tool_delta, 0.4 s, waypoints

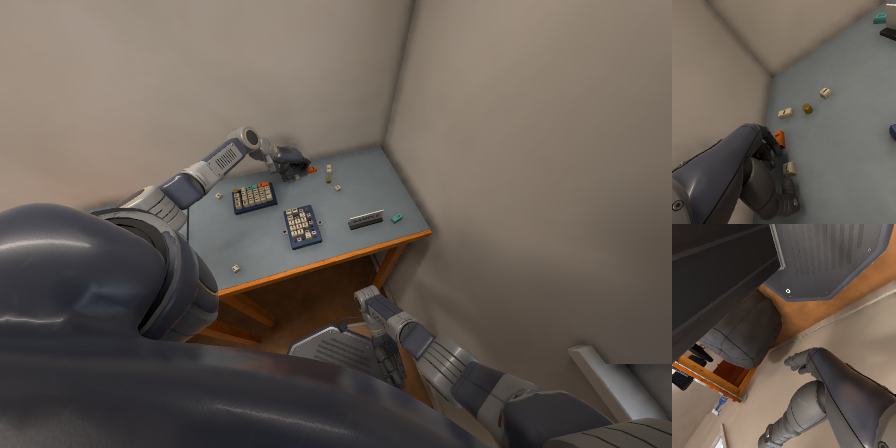R 167 781 -49, 34 -27 -90, 12 96 -24, 96, tips 15 -12 123, 21 106 124, 4 106 125, -13 107 122, -28 104 102. L -140 627 580, 5 100 3, -81 6 -58, 20, tips 17 -23 106, 17 -71 108, 6 -43 74, -10 -40 66, -21 -39 60. Base. Camera 1437, 0 86 52, 100 0 0

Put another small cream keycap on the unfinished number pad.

R500500500 L500500507500500500494t500495500i500505500m500500500r500500500l500500500 B500500500
